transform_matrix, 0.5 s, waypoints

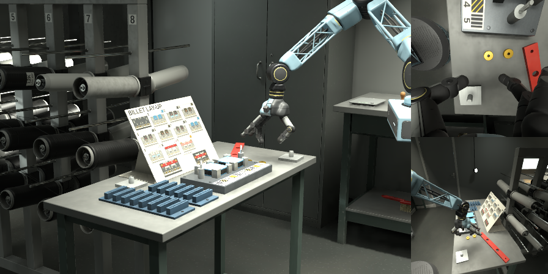R 604 -272 951, 4 9 -100, 92 -38 0, 63, tips 0 -33 158, 30 124 157, 0 53 178, -30 125 157. Base. Camera 391 2115 1509, 20 -95 -22, -98 -20 0
matrix: 0.382 0.923 0.038 0.604 0.919 -0.384 0.086 -0.272 0.094 0.003 -0.996 0.951; gripper: 0.063; thumb: 0.000 -0.033 0.158; index: 0.030 0.124 0.157; middle: 0.000 0.053 0.178; ring: -0.030 0.125 0.157
base: 0.000 0.000 0.000

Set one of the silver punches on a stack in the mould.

matrix: 0.383 0.924 -0.007 0.537 0.924 -0.383 -0.002 -0.366 -0.004 -0.006 -1.000 0.908; gripper: 0.053; thumb: 0.000 -0.044 0.169; index: 0.030 0.125 0.157; middle: 0.000 0.031 0.160
